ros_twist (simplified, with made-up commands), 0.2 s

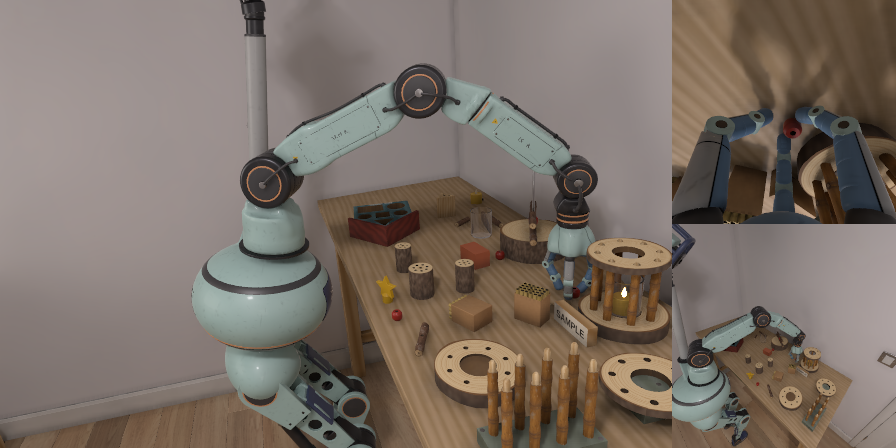R 577 -176 17, 1 0 -100, 49 -87 0, 31, tips 0 -23 147, 21 12 147, -21 12 148. Base. Camera 82 -1090 584, 1 94 -35, 99 -6 -12

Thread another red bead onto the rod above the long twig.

twist: {linear: {x: 0.000, y: 0.000, z: 0.000}, angular: {x: 0.00, y: 0.00, z: 0.00}}
gripper: {position: 0.025}
thumb: {thumb_x: 0.000, thumb_y: 0.000, thumb_z: 0.000}
index: {index_x: -0.006, index_y: -0.003, index_z: 0.000}
middle: {middle_x: 0.008, middle_y: -0.005, middle_z: 0.000}
cmd_vel: {linear: {x: 0.000, y: 0.000}, angular: {z: 0.00}}
